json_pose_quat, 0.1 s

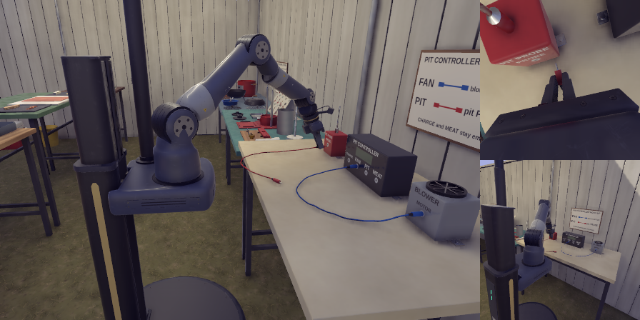R 648 301 55, 39 0 -92, 0 -100 0, 12. Base. Camera 156 -885 438, 11 93 -35, 99 -11 1
{"arm": {"position": [0.648, 0.301, 0.055], "rotation": [0.000, -0.980, 0.000, -0.199], "gripper": 0.012}, "base": [0.000, 0.000, 0.000]}

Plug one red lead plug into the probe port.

{"arm": {"position": [0.651, 0.313, 0.054], "rotation": [0.001, -0.980, -0.004, -0.198], "gripper": 0.000}}
